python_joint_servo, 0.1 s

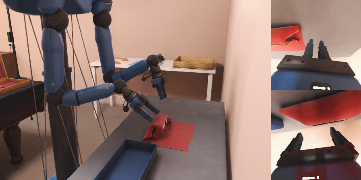R joints -29 -12 115 -30 -56 36, 506 -81 108, 82 -1 -57, 1 100 -1, 94. L joints -5 1 119 -2 -102 -7, 484 192 118, 31 1 -95, 18 98 7, 22. Torso joints 701. Base. Camera 815 -1121 568, -35 89 -29, 93 36 -1
right.servo_j([-0.513, -0.207, 1.999, -0.526, -0.971, 0.623])
right.gripper.move(0.094)
left.servo_j([-0.080, 0.018, 2.077, -0.039, -1.786, -0.127])
left.gripper.move(0.022)
torso.move(0.701)
base.move(0.000, 0.000, 0.000)

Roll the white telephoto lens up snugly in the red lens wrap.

right.servo_j([-0.640, -0.244, 1.889, -0.918, -0.778, 1.013])
left.servo_j([-0.080, 0.020, 2.074, -0.037, -1.785, -0.127])
